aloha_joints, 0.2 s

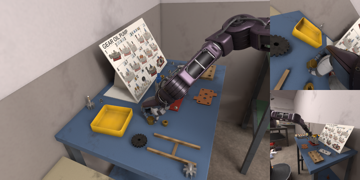R joints 88 33 -115 91 45 -59 92, 586 -134 19, 0 -1 -100, 98 -21 0, 12, tips 12 22 104, 13 57 105, 5 37 60, -8 34 53, -17 33 48. Torso joints 688. Base. Camera 373 333 518, 41 -71 -57, -90 -43 -10
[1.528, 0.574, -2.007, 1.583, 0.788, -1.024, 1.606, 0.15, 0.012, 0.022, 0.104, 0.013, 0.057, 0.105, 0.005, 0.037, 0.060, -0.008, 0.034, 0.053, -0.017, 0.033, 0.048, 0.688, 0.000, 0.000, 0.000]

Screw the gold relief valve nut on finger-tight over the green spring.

[1.531, 0.576, -2.006, 1.589, 0.790, -1.027, 1.606, 0.00, 0.013, 0.033, 0.101, 0.014, 0.047, 0.102, 0.005, 0.037, 0.058, -0.008, 0.034, 0.051, -0.018, 0.033, 0.046, 0.688, 0.000, 0.000, 0.000]
